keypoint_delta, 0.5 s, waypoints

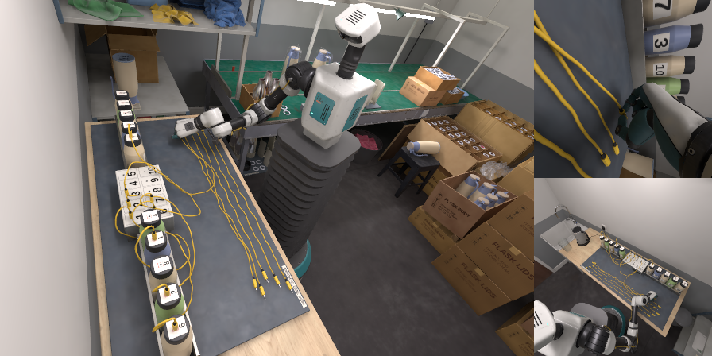R -247 834 1061, -40 77 49, -78 -1 -62, 1, tips 18 36 106, 18 59 107, 6 45 63, -10 42 56, -22 42 51. Base. Camera 870, 15 68 71, 98 -21 0

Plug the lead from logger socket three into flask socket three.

R487421502505526453508518468t500506497i501495497m500499500r500500500l501499500 B500500500
